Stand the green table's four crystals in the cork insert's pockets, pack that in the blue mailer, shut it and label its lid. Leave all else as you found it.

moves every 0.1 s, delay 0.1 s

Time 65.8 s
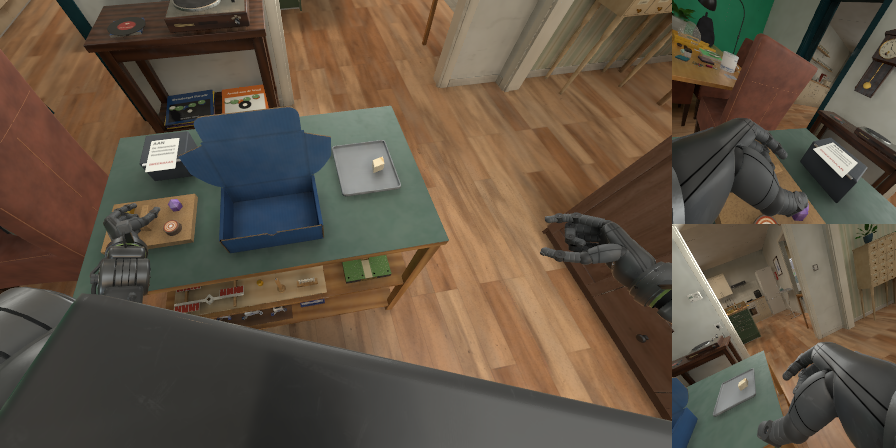C560 R586600303421547540545500589035t512506604i512572605m505536562r491534556l482532550e607584190 L395629334519536591598500479027t512488605i513433605m506464562r492466556l482467550e428616217

L573494500500514500500
L573495505495515501500e505498494
L573496509491516502500e485497502
L573497512488517503500e466497513
L573498513487516503500e462501525
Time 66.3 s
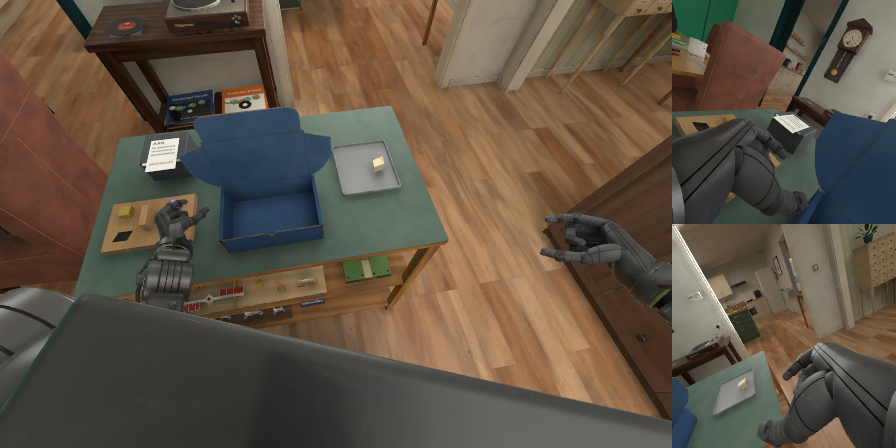C560 R586600303421547540545500589035t512506604i512572605m505536562r491534556l482532550e607584190 L425627336535542584592500461027t512488605i513433605m506464562r492466556l482467550e430616215

L573499514486515504500e473507534
L573499514487514504500e491513540
L573499514488513504500e502516544
L574499514490512504500e514517546
L574498514491511504500e516516549
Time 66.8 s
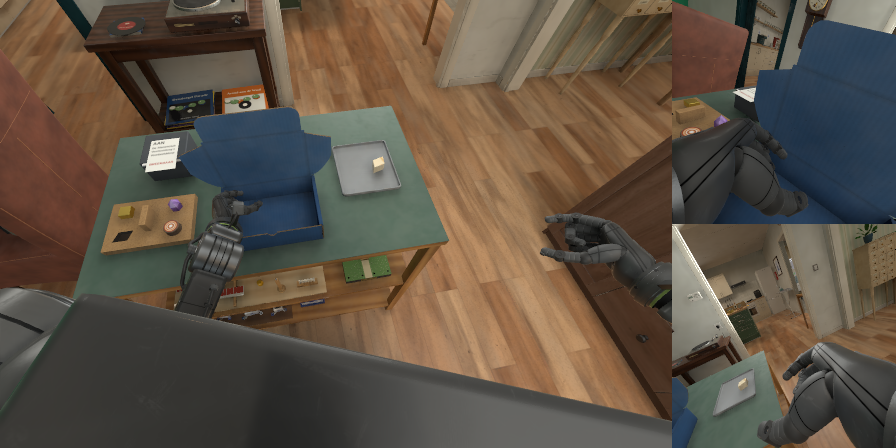C560 R586600302421547540545500589035t512506604i512572605m505536562r491534556l482532550e607584190 L458628341547558566583497445027t512488605i513433605m506464562r492466556l482467550e427621230

L574498514493510504500e521514550
L574499514494509504500e530512547
L574499514496507504500e541510541
L574499514497506503500e549507536
L574498515499506503500e551503533
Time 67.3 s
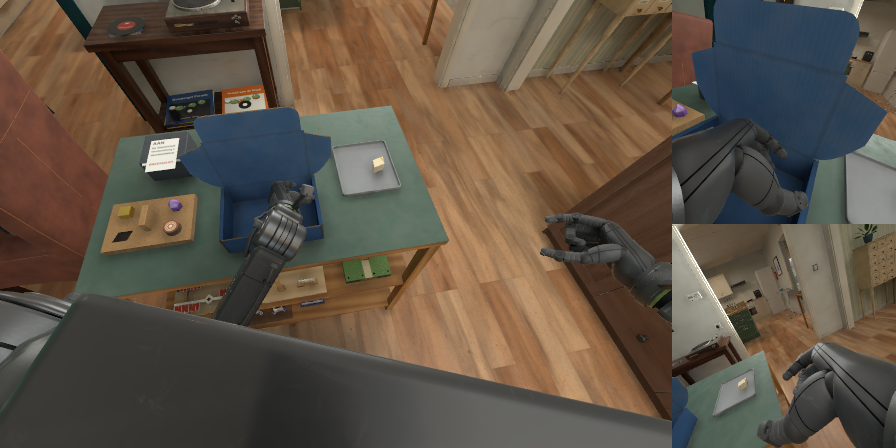C560 R586600302421547540545500589035t512506604i512572605m505536562r491534556l482532550e607584189 L484628346549565558578497438027t512488605i513433605m506464562r492466556l482467550e440626248

L573499517499506503500e549499535
L570501523500506503500e541495542
L566503530500506503500e531491553
L555507541500507502500e520486561
L540511552500508501500e513483562
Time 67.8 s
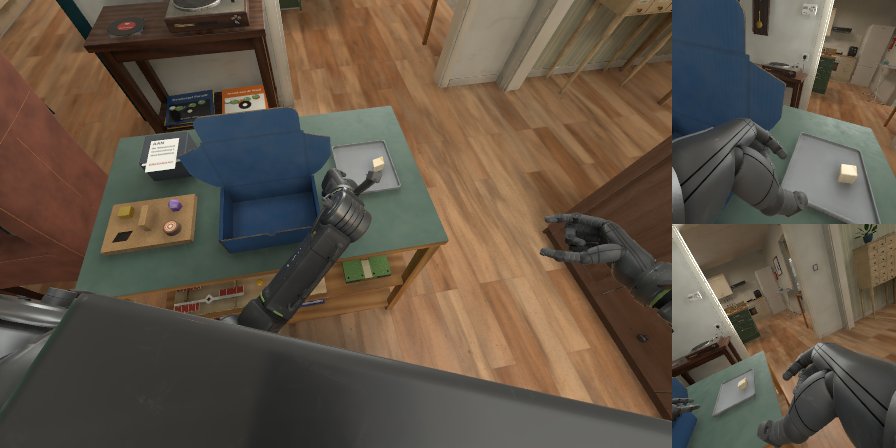C560 R586600302421547540545500589035t512506604i512572605m505536562r491534556l482532550e607584190 L512629356550568554573500432027t512488605i513433605m506464562r492466556l482467550e456624266

L525515560500509500500e507480558
L514518564500509500500e499476559
L509521556500507500500e495474555
L507523543500505500500e498477544
L506520527
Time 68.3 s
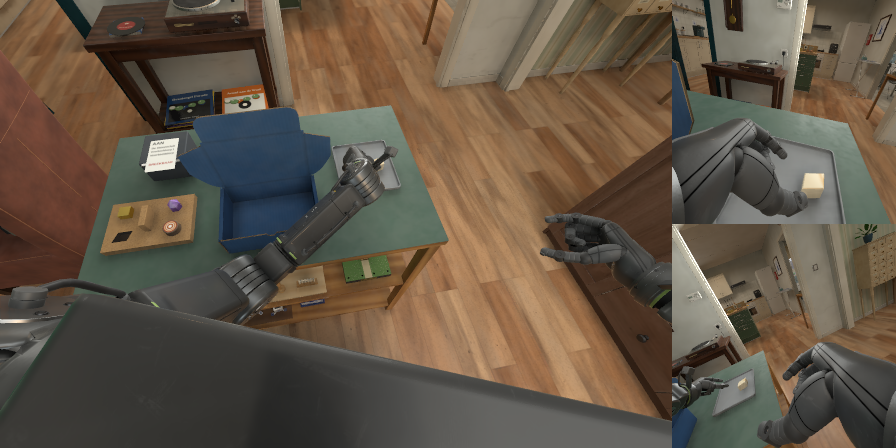C560 R586600302421547540545500589035t512506604i512572605m505536562r491534556l482532550e607584189 L521638380555568548565501424027t512488605i513433605m506464562r492466556l482467550e457615288

L503512514
hold
hold
hold
hold
hold
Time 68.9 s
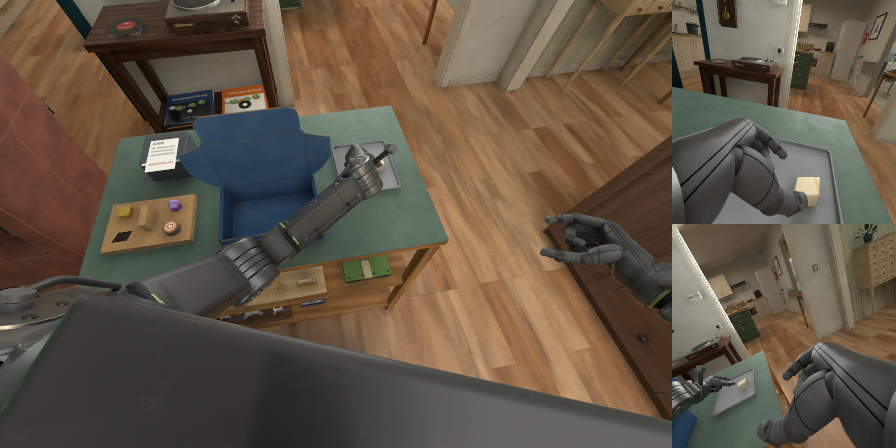C560 R586600302421547540545500589035t512506604i512572605m505536562r491534556l482532550e607584189 L522640382555568548565501424027t512488605i513433605m506464562r492466556l482467550e458613291

hold
L498499500
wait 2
L503507503
L507514506499500499500
L511520509
L513522509e517488512
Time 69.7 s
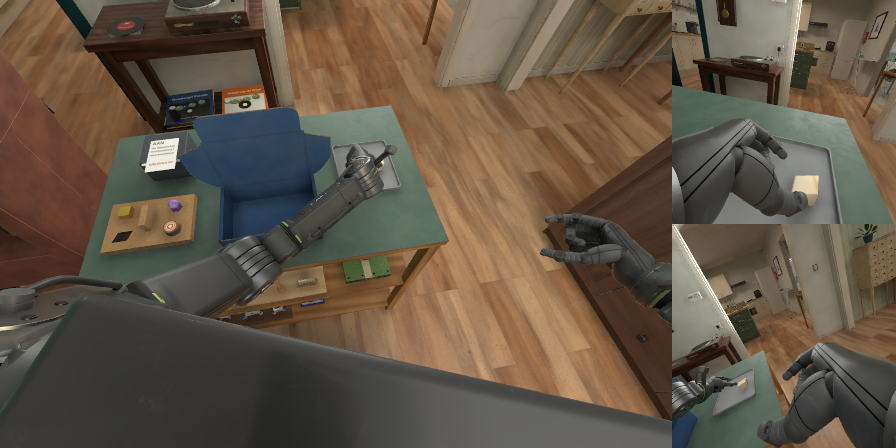C560 R586600302421547540545500589035t512506604i512572605m505536562r491534556l482532550e607584189 L524644384556568547565500424027t512488605i513433605m506464562r492466556l482467550e461611292

L512521509e515485515
L510518508e513484516
L506512506e509487512
hold
hold
